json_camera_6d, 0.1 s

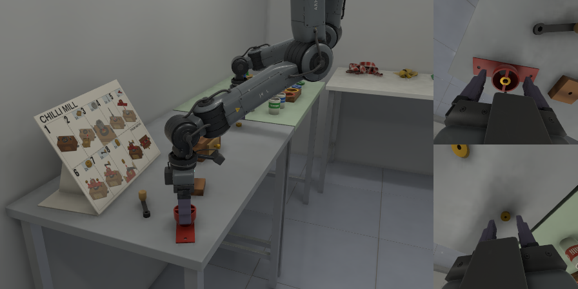R 94 -127 1680, 0 92 39, -38 -36 85, 46. L -80 163 1004, 0 92 39, -7 -38 92, 82. Base. Camera 581, 0 -92 -38
{"right": {"position": [0.094, -0.127, 1.680], "rotation": [-0.926, 0.145, -0.349, -0.378, -0.357, 0.854], "gripper": 0.046}, "left": {"position": [-0.080, 0.163, 1.004], "rotation": [-0.997, 0.030, -0.065, -0.071, -0.384, 0.921], "gripper": 0.082}, "base": [0.000, 0.000, 0.000]}

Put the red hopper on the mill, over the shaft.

{"right": {"position": [0.094, -0.126, 1.680], "rotation": [-0.926, 0.145, -0.349, -0.378, -0.356, 0.854], "gripper": 0.046}, "left": {"position": [-0.080, 0.174, 1.008], "rotation": [-0.997, 0.029, -0.065, -0.071, -0.384, 0.921], "gripper": 0.082}, "base": [0.000, 0.000, 0.000]}
